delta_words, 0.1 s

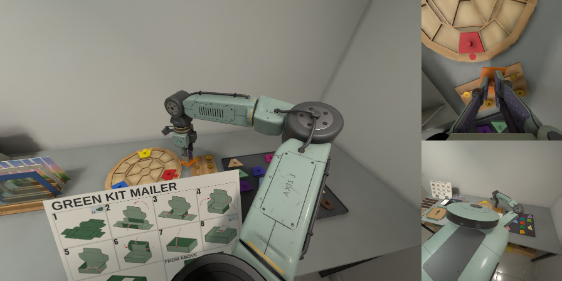R -101 460 442, 0 100 0, 24 0 97, 11. Base. Camera 1354, 0 64 77, 100 0 0

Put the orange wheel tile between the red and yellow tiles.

R left 44 down 3 away 26 cw 5 close 10 B500500500
